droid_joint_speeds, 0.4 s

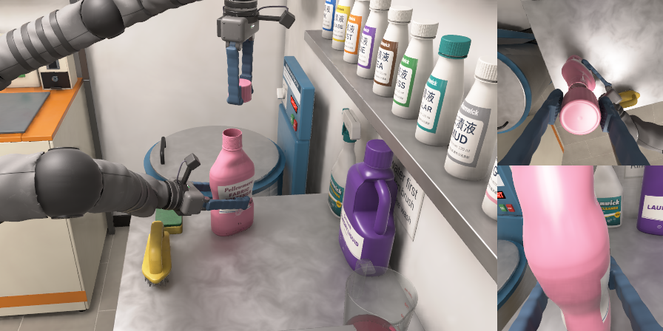R joints 96 1 -127 92 19 -60 -42, 654 160 952, 81 47 -34, 50 -86 0, 58. L joints 112 10 -90 37 -134 141 131, 666 149 1222, 0 0 -100, -39 -92 0, 48. Camera 621 -795 1593, 6 86 -50, 100 -6 1

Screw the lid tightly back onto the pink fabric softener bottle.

[0.00, 0.00, 0.00, 0.00, 0.00, 0.00, 0.00, 0.61, -0.29, 0.32, 0.21, 0.67, -0.03, -0.21, 0.49, 0.69]
